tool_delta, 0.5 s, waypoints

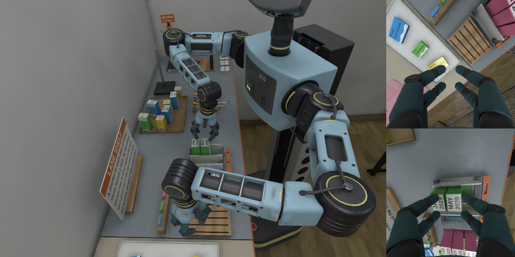R -36 703 675, -17 99 0, 97 17 -16, 40, tips 19 -28 130, 19 28 130, -19 28 131, -19 -28 131. L -77 639 277, 0 100 0, 75 0 66, 17, tips 19 16 131, 19 -16 131, -19 -17 131, -19 16 131. Base. Camera 1656, -8 70 71, 99 12 0

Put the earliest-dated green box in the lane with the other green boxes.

R562376522494503569501t500500501i500501501m500500500r500499500 L501500500500500500501t500500500i500500500m500501500r500499500 B500500500
